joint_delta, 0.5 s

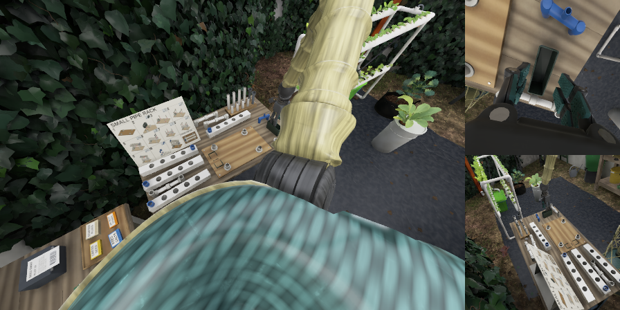R joints 156 56 -53 101 -25 -20 -31, 318 -867 106, 0 0 -100, -27 -96 0, 56. Torso joints 797. Base. Camera 92 -105 854, 34 -42 -84, -80 -60 -2

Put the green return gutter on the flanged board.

R427534552478487532525499 B500500500
